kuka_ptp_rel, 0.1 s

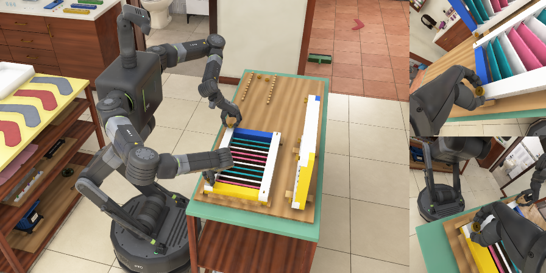R joints 94 49 -110 96 128 -69 -94, 386 -189 78, 1 0 -100, -60 80 0, 28, tips 15 25 125, 24 69 125, 7 69 125, -10 40 66, -22 40 59. L joints 85 53 -105 135 36 -86 105, 385 192 80, 0 -1 -100, -96 -26 0, 28, tips 14 -26 124, 23 -69 125, 7 -68 125, -10 -40 66, -22 -39 60. Torso joints 293. Base. Camera 698 -1221 1171, -23 74 -63, 96 28 -3

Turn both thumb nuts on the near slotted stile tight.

R: PTP_REL {A1 0.39, A2 -3.52, A3 -0.41, A4 -2.11, A5 -1.15, A6 -5.77, A7 -8.44}
R: GRIP(28.2)
L: PTP_REL {A1 -0.22, A2 -3.83, A3 1.29, A4 -2.88, A5 5.25, A6 -6.35, A7 9.60}
L: GRIP(28.3)
